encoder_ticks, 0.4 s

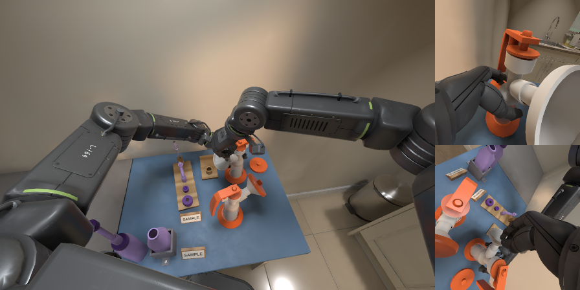R joints 94 16 -97 101 87 -61 -26, 456 64 239, 33 -22 -92, -25 92 -31, 0, tips 13 37 102, 19 44 104, 5 43 103, -8 34 54, -18 33 49. L joints 80 26 -124 62 5 44 128, 531 43 102, -52 -57 -63, -73 68 0, 64, tips 14 -4 104, 21 -82 105, 5 -80 105, -8 -34 53, -18 -33 48. Torso joints 850. Base. Camera 131 20 657, 63 16 -76, 24 -97 0
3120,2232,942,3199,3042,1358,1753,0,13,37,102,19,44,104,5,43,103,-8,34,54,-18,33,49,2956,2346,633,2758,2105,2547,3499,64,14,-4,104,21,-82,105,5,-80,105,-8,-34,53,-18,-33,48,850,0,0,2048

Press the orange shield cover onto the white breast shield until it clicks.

3034,2278,1044,3002,3245,1340,1541,2,13,32,105,20,47,106,5,46,106,-8,34,56,-18,33,51,2955,2349,628,2772,2114,2518,3522,47,12,-13,104,20,-72,105,6,-71,105,-8,-34,56,-18,-33,50,855,0,0,2048
